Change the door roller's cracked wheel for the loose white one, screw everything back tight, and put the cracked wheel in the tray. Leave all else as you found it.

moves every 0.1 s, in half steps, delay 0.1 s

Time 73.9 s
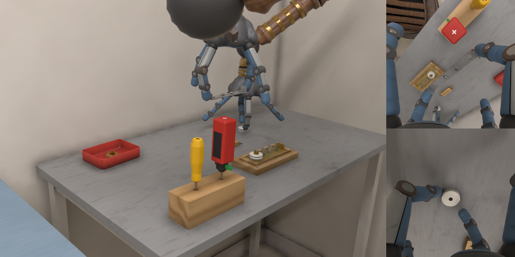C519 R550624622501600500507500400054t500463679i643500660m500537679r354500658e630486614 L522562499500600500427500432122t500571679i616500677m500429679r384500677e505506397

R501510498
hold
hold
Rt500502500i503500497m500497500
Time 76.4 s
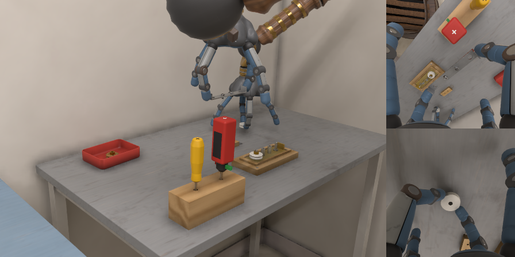C519 R551622619500600500508500400035t500472678i620500675m500527678r382500676e631485614 L522562499500600500427500432122t500571679i616500677m500429679r384500677e505506397

R513486459500496500500
R514488457e502492501
R514488457500498500500
R515488455500498500500
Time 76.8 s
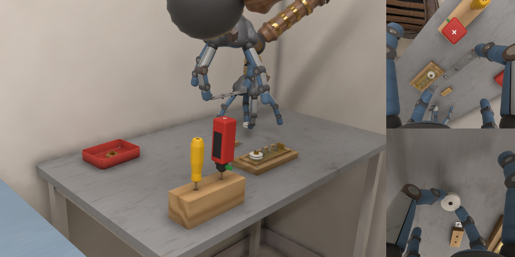C519 R554619610500600501510501401035t500472678i616500677m500527678r385500677e634483614 L522562499500600500427500432122t500571679i616500677m500429679r384500677e505506397

R517488447498496499500
R520486435498494499500e504494500
R522482418499494502500e487472506
R527480407499494502500e487472506
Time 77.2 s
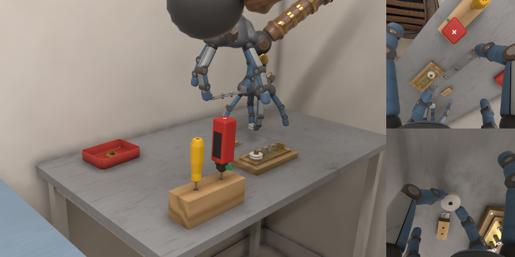C519 R557617598500600500513500401035t500472678i616500677m500527678r385500677e637481614 L522562499500600500427500432122t500571679i616500677m500429679r384500677e505506397

R528480405500494500500e494488503
R527482407500494500500e475484506
R524484424498494499500e473484507
R518486441498496499500e487500502
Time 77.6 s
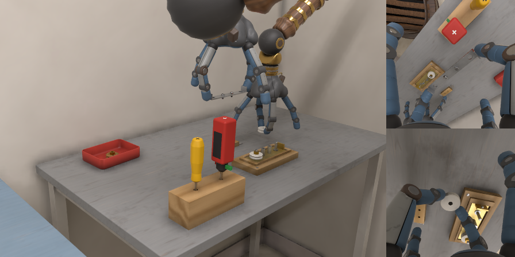C519 R562613578499600501518501402035t500472678i616500677m500527678r385500677e634476615 L523562499500600500427500432122t500571679i616500677m500429679r384500677e505506397

R515490451498496499500e496508500
R514492457
R513494461498498499500
R513494461500496500500
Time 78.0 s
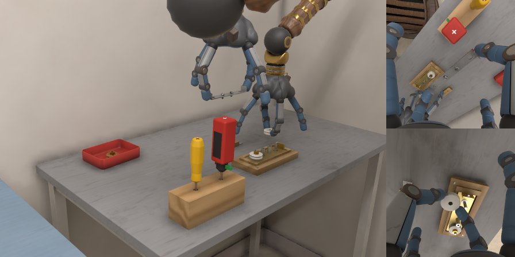C519 R565611568500600500520500402035t500472678i616500677m500527678r385500677e633477615 L522562499500600500427500432122t500571679i616500677m500429679r384500677e505506397

R512496460500496500500e479502504
R512498460e459494506
R510506467500498500500e469502505
R509510473
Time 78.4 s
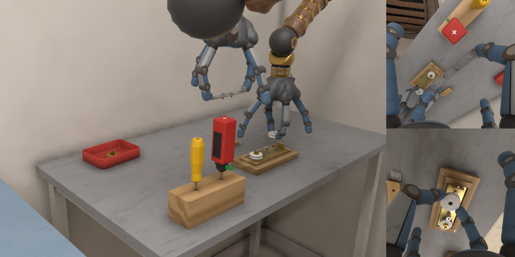C519 R568611560500600500522500403035t500472678i616500677m500527678r385500677e630478615 L522562499500600500427500432122t500571679i616500677m500429679r384500677e505506397

R506506485
hold
hold
R501500498
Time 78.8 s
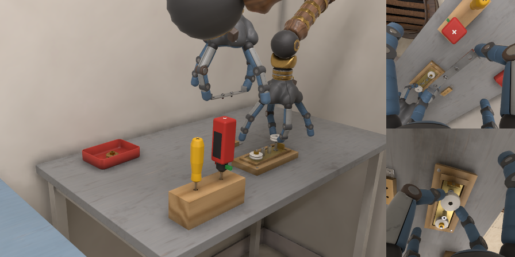C519 R568612557500600500523500403035t500472678i616500677m500527678r385500677e629480615 L523562499500600500427500432122t500571679i616500677m500429679r384500677e505506397

hold
hold
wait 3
R504504498
R504508498
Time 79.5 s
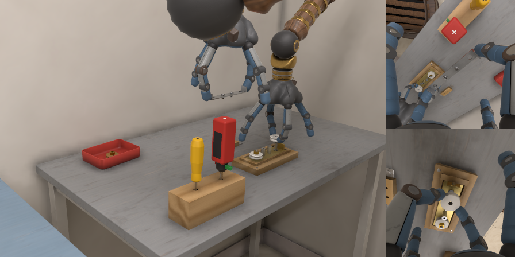C519 R568612557500600500523500403035t500472678i616500677m500527678r385500677e629480615 L522562499500600500427500432122t500571679i616500677m500429679r384500677e505506397

R501508498
R501506498
R502508497
R502512497
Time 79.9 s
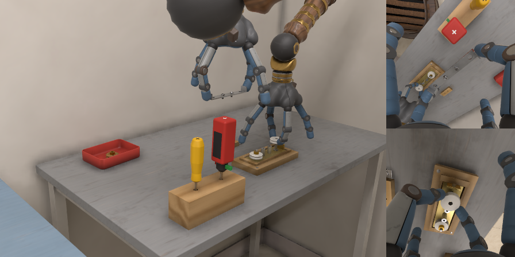C519 R568614557500600500523500403035t500472678i616500677m500527678r385500677e628482615 L522562499500600500427500432122t500571679i616500677m500429679r384500677e505506397

R502514497
R503516499
R503518499
R503518499
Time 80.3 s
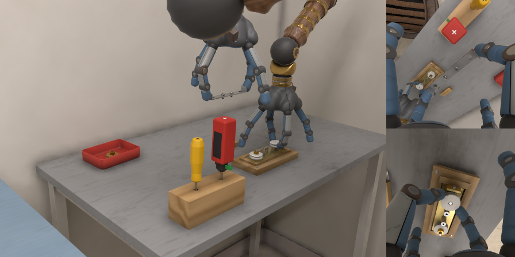C519 R568618557500600500523500403035t500472678i616500677m500527678r385500677e628484615 L522562499500600500427500432122t500571679i616500677m500429679r384500677e505506397

hold
R502502497
hold
R501498498
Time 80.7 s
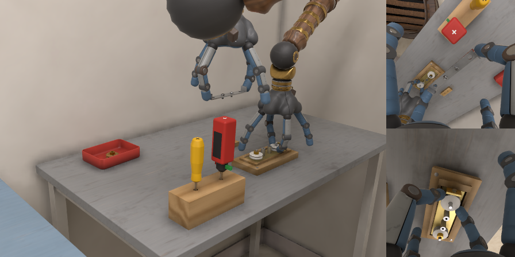C519 R568620557500600500523500403035t500472678i616500677m500527678r385500677e628486614 L522562499500600500427500432122t500571679i616500677m500429679r384500677e505506397

Rt500506498i499500500m500492497
Rt500502499i499500500m500497499
Rt500499500i501500500m500501500
Rt500498500i501500500
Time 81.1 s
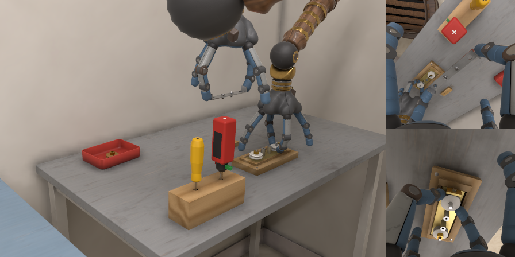C519 R568620557500600500523500403036t500472679i615500677m500528679r385500677e628486614 L522562499500600500427500432122t500571679i616500677m500429679r384500677e505506397

Rt500498500m500502500
Rt500498500m500502500
Rt500495500i505500497m500506500r494500497
Ri516500491r482500491
Ri520500488r480500489
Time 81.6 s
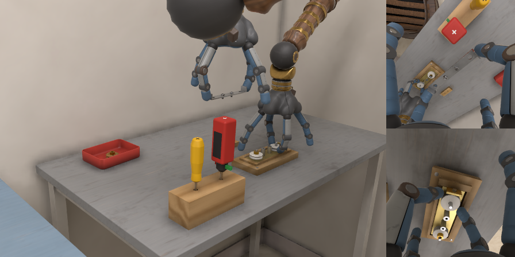C519 R568620557500600500523500403046t500467679i619500675m500532679r382500675e628486614 L522562499500600500427500432122t500571679i616500677m500429679r384500677e505506397

Rt500498500i519500487m500502500r481500488
R502496497t500499500i514500490r487500490
R504480498r491500492
R503464499i505500496
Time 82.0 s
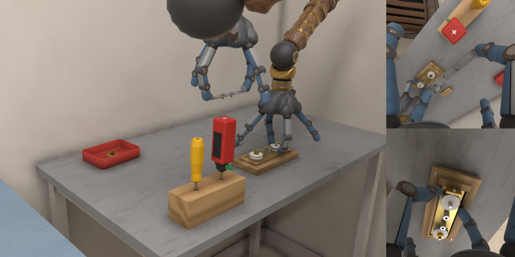C519 R568620557500600500523500403051t500465679i642500661m500535679r359500662e628486614 L522562499500600500427500432122t500571679i616500677m500429679r384500677e505506397

R501458498i502500498r495500496
R502462497r492500493
R502476497i501500499r495500496
Rr497500497
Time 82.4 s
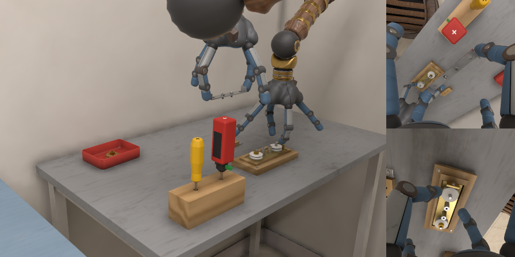C519 R569612557500600500523500403051t500464679i645500658m500535679r355500659e628480615 L522562499500600500427500432122t500571679i616500677m500429679r384500677e505506397

hold
hold
Rt500496501m500504501
Rt500479506m500522506
Rt500456507m500548506
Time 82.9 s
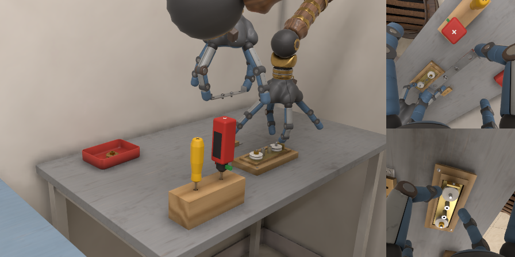C519 R568611557500600500523500403053t500464679i645500658m500536679r354500658e628479616 L522562499500600500427500432122t500571679i616500677m500429679r384500677e505506397

Rt500442501m500558500
Rt500452495m500552494
Rt500471493
Rt500486496
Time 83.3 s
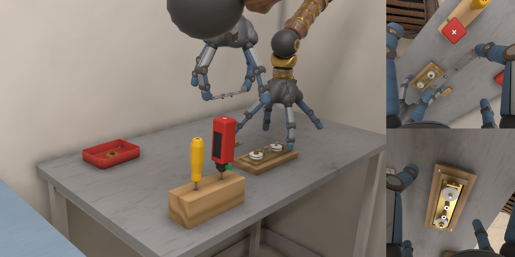C519 R568611557500600500523500403173t500403683i645500658m500596683r354500658e628479616 L522562499500600500427500432122t500571679i616500677m500429679r384500677e505506397

Rt500493498
Rt500497499
hold
R495494497t500513500m500495500
